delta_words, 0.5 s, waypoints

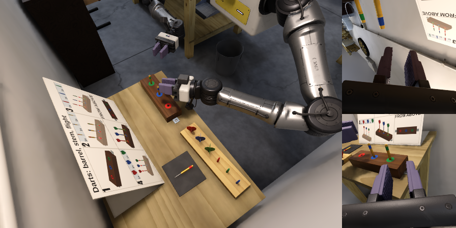R -95 613 684, -49 0 -87, -87 0 49, 26. L -63 569 461, -96 7 26, -27 -28 -92, 24. Camera 702, -6 86 51, 100 6 0

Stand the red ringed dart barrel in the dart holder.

R right 0 L right 13 up 2 near 57 tipnear 26 cw 22 tipright 2
